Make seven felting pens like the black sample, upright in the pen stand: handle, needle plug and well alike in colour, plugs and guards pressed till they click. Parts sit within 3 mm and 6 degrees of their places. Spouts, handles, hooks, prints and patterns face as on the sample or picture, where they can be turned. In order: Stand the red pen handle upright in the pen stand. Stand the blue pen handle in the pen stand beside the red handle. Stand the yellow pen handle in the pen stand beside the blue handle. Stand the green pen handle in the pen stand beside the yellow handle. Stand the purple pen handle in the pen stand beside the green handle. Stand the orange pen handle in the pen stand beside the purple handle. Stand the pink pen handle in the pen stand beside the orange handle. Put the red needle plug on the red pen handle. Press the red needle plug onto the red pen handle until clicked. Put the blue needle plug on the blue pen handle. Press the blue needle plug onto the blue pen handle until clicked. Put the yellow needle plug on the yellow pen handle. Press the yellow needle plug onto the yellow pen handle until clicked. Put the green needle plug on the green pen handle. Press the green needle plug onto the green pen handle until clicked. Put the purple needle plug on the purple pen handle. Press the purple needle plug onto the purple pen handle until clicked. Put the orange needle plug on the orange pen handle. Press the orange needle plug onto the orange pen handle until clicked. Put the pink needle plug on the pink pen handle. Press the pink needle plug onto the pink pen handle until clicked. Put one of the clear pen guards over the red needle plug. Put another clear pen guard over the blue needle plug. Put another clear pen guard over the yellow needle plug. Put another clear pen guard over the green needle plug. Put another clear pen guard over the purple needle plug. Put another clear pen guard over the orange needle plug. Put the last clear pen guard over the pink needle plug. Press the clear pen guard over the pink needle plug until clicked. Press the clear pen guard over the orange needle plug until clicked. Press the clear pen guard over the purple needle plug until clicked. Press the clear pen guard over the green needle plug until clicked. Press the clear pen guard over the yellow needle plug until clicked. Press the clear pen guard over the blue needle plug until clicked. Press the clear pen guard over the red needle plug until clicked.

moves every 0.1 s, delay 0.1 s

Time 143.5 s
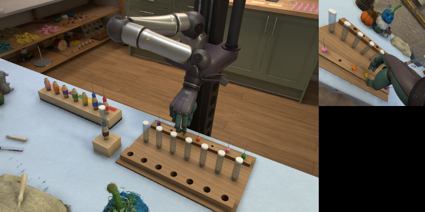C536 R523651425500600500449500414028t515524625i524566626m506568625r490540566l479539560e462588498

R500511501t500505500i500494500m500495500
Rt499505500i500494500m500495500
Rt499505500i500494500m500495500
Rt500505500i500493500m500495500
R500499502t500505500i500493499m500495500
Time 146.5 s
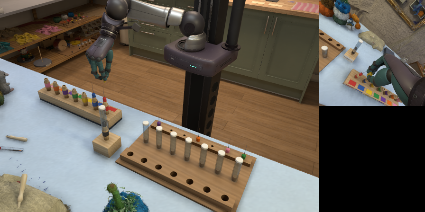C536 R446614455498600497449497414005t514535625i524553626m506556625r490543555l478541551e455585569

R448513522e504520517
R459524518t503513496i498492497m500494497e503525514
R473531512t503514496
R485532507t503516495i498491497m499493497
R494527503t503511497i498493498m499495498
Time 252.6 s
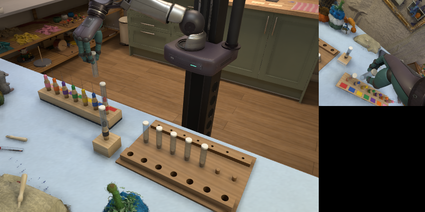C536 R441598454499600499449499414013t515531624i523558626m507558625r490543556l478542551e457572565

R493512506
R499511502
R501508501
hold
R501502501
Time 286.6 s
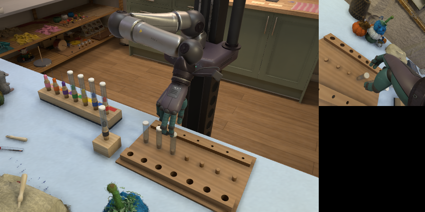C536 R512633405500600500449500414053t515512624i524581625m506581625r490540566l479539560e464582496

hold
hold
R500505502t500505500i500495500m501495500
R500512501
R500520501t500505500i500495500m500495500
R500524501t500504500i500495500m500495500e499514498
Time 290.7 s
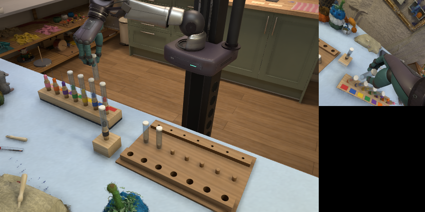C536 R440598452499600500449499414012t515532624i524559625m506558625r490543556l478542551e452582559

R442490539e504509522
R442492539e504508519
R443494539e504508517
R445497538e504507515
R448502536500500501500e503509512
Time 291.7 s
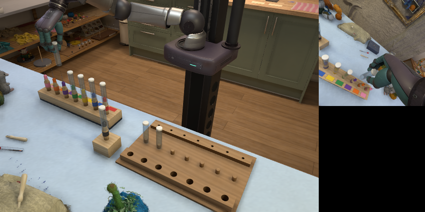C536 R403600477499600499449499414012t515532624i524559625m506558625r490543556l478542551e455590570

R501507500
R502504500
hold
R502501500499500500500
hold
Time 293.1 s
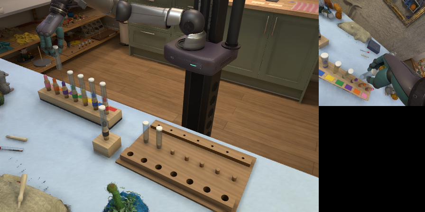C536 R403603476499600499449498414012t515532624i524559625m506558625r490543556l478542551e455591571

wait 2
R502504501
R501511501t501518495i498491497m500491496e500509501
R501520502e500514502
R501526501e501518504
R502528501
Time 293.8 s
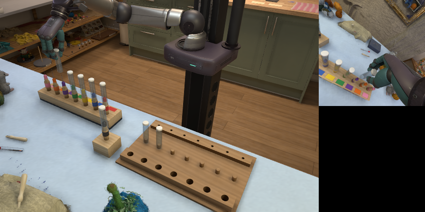C536 R403608477499600499449498414012t515532625i524559625m506558625r490543556l478542551e455595572

R502528500
R502525500
R501522500e502514503
R501518500e501512501
R501515500e501512500
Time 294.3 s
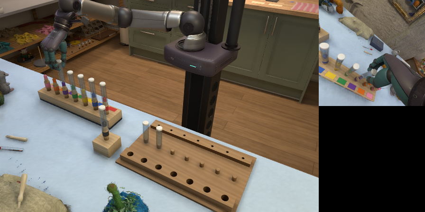C536 R403618477499600499449498414012t515532625i524559625m506559625r490543556l478542551e456600574

R502514500
R502513500
R502512500
R501510501
R501506500
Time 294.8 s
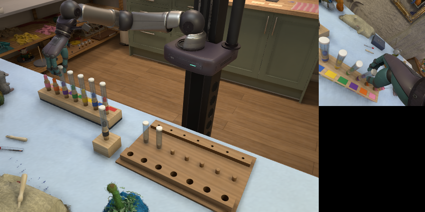C536 R403624477499600499449498414012t515532625i524559625m506559625r490543556l478542551e457604574

hold
hold
hold
Rt500514496i498493498m500493497
R502498500t500505499i499498499m500497499
Rt500499500i500501500m500501500
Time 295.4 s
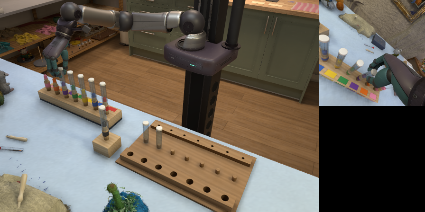C536 R403625477499600499449498414013t515531625i524559625m507559625r490543556l478542551e457605574

Rt500497500i500503500m500503500
Rt500495500i500505500m500505500
R501497500t500485499i501517500m500518499r500498504l500498504
R502490500t501484499i500519500m500520499r500499503l500499503
R504482499i500514500m500515500r500498507l501498506
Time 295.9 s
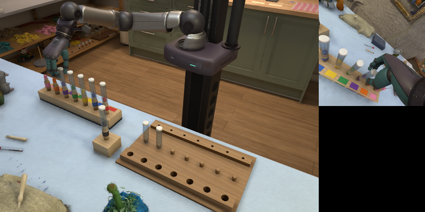C536 R403625476499600499449498414027t514524625i524567625m507566625r490542557l478541552e457605574

R511470494t500495500l500500503e496486493
R520462488r500500504l500500503
R535463478r500500502l500500502
R547470470r500500502e495478488
R556481464e494485484
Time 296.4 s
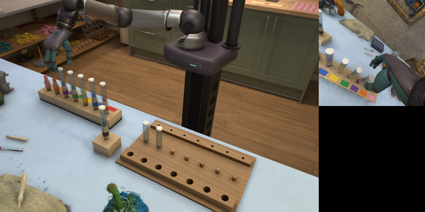C536 R410613472498600499449498414054t515512624i524581625m507581625r490541564l478540558e455596571

R561491461l501500501e493489479
R562500460r500500501e493491477
R562506460e493492474
R562510460500500499500l500499501e493492472
R562511461e493493467
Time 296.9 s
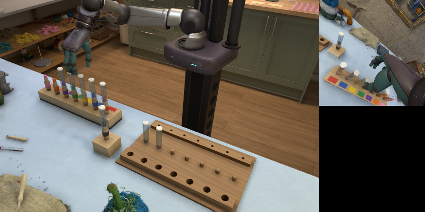C536 R434611456498600499449498414054t515512624i524581625m507581625r490541566l479540559e452592562

R562511461e494490462
R562512461e494493458
R562513461e496492452
R561512460500500500500e497492449
R561513461e500490446
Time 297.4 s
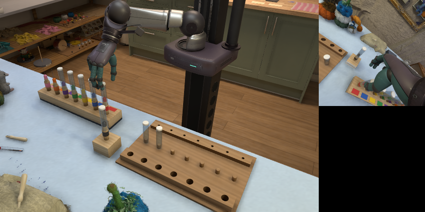C536 R460616439499600499449499414054t515512624i524581625m507581625r490540566l478539560e450589545

R561512461e503492442
R561513461500500499500e506492441
R561514461e510495438
R559516462e514498437
R556519465e516501441
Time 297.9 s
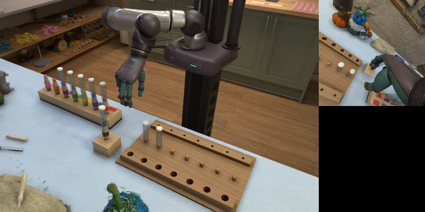C536 R485622423500600500449500414054t515512624i524581625m507581625r490540566l478539560e453586521

R546520471500500500500e514504453
R535521479e513506463
R521519488
R510516495
R503513500
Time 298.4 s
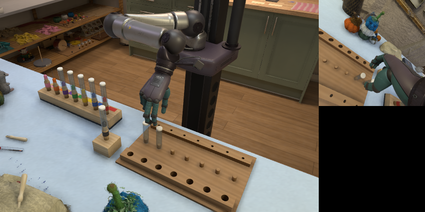C536 R501630412500600500449500414054t515512624i524581625m507581625r490540566l478539560e457588506

R500509501
hold
hold
hold
hold
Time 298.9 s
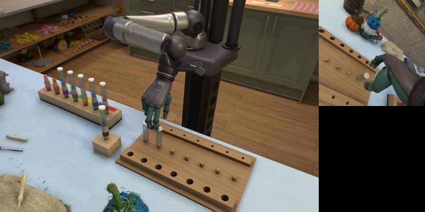C536 R501633412500600500449500414054t515512624i524581625m507581625r490540566l478539560e457589507

hold
R500499502
R499499502
hold
R499499502
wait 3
R500505501t500505500i500495500m500495500
R501512501
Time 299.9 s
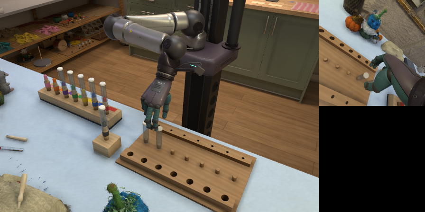C536 R500633412500600500449500414053t515513624i524580625m507581625r490540566l478539560e457589507

R501521501t500505500i500495500m500495500e499513500
R501525501t500504500i500495500m500495500e499516500
R501526501t500504500i500495500m500495500e499517500
R500523501t500504500i500495500m500495500
R500518501t500504500i500495500m500495500
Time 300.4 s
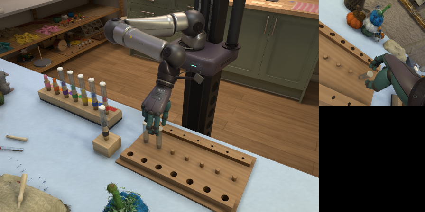C536 R501642412500600500449500414037t515520625i524572625m507572625r490540566l478539560e457594507

R500512501t500505500i500495500m500495500
R500507501t500505500i500495500m500495500
Rt500505500i500495500m500495500
Rt500505500i500495500m500495500
Rt500505500i500495500m500495500
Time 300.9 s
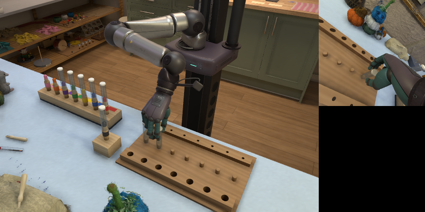C536 R500646412500600500449500414025t515526625i524565625m507565625r490540566l478539560e457596507

Rt500505500i500495500m500495500
R501498502t500505500i500494500m500494500
R501495502t500501500i500494500m500499500
R500492502t500508498i499497499m500497498r500500499l500500499
R500486501t501516495i498495497m499494496r500500497l501500497
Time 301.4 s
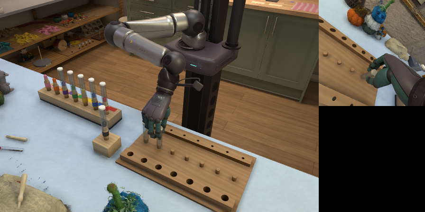C536 R501646412500600500449500414015t515529625i525558626m507560626r490540566l478539560e457595507

R500480501t502522492i498493496m499491495e500492500
R500470501t502520493m499492496r500500497l501501497e501487499
R499460502i498490497m500491497r500500497l501501497e501483500
R495447504t502518494m500490496e500476504
R490438508r500500497l500500498e499472509
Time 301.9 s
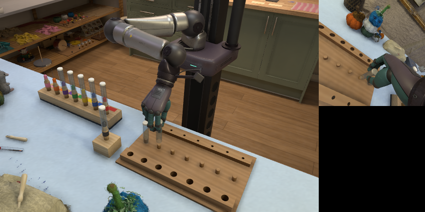C536 R500637412500600500449500414012t515533624i524560625m506560625r490540562l479539556e457591507

R481436514i498489496r500500497l500500498e497472517
R473438520e495474525
R463446526r500501497l500501498e491480537
R455454531e490487543
R449465535e489495549
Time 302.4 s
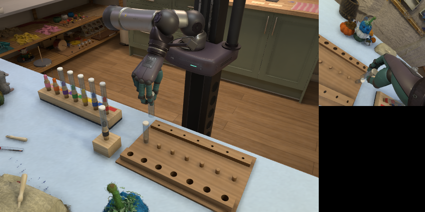C536 R492613418500600500449500414012t515532624i524559626m506560625r490540558l479540553e455581515

R445473538e490502550
R443481539r499501499l500501499e492506550
R441487540e494510550
R441491540e496512549
R441493541e498514548
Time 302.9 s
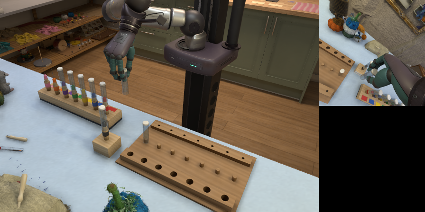C536 R467601434500600500449500414012t515532624i524559626m506560625r490542556l478541551e451582540

R440494541500500501500e500515545
R440494541e502513541
R441494540e503514537
R441494540e504511532
R441494540e505509530
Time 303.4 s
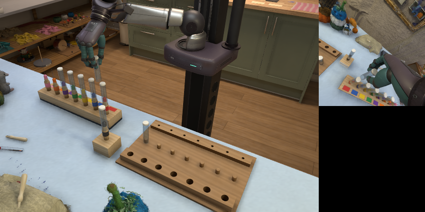C536 R442599450500600500449499414012t515532624i524559626m506560625r490542556l478542551e451588556

R441494541e505508526
R441494541e505506522
R441494541499500501500e504507518
R441495540e504505515
R441496540e503502511
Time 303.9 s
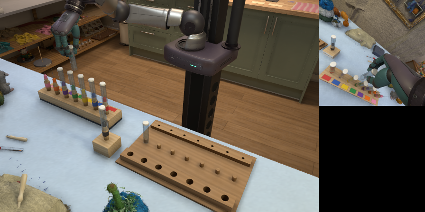C536 R419597465500600499449499414012t515532624i524559626m506560625r490542556l478542551e453590564

R443499539e502500507
R446501537e501501503
R456507530e499504499
R468511522
R483513512
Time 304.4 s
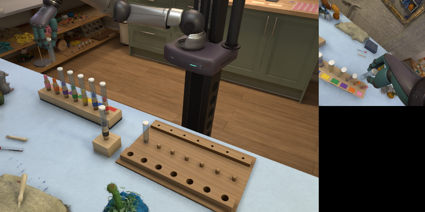C536 R394597481499600499449499414012t515532624i524559626m506560625r490542556l478542551e454591567

R493514506
R499511502
R501508501
hold
hold
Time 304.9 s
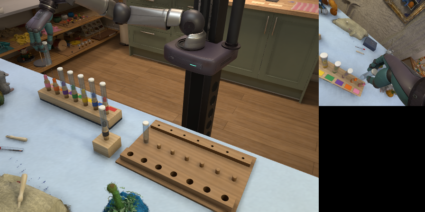C536 R391603484499600499449498414012t515532624i524559626m506560625r490542556l478542551e454594568

R502500500
hold
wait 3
R503499499
hold
hold
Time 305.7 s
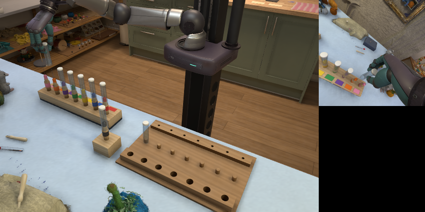C536 R391603483499600499449498414012t515532624i524559626m506560625r490542556l478542551e454594568

hold
hold
R503505500
R503511499
R503520499e502516504
R502526500499500500500e502519505
